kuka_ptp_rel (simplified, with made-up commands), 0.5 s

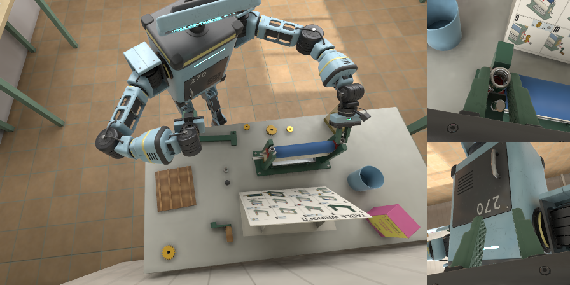R joints 102 57 -72 110 -26 105 -80, 280 -214 1209, -73 42 -55, -50 -87 1, 33. L joints 106 36 -93 57 -79 48 -13, 733 269 1098, 59 -34 -73, -50 -86 0, 21. Torso joints 493. Base. Camera 694 -380 1962, -31 21 -93, 60 80 -2

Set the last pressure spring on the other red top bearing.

R: PTP_REL {A1 0.00, A2 -0.03, A3 -0.01, A4 -0.05, A5 -0.01, A6 0.02, A7 -0.01}
L: PTP_REL {A1 -0.61, A2 -0.08, A3 -0.07, A4 -0.01, A5 -0.15, A6 -0.63, A7 -0.04}
L: GRIP(19.0)
